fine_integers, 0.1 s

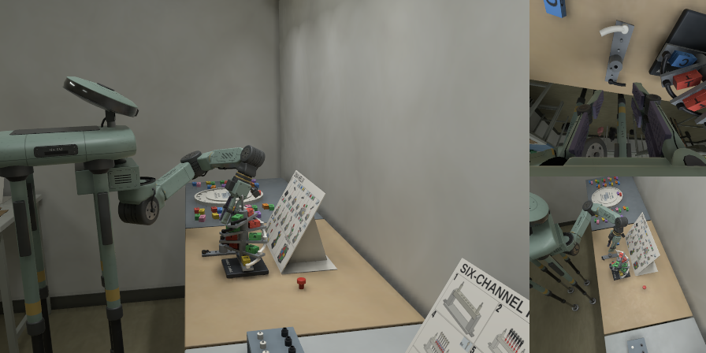R 518 -105 987, -46 -1 -89, 2 -100 0, 46. Base. Camera 38 -1697 1478, 36 91 -20, 93 -38 -2
51832,-10452,98698,30491,264,-7402,4625,0,0,0

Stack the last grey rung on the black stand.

51302,-10170,94698,30607,-2544,-8513,4625,-11,-16,1
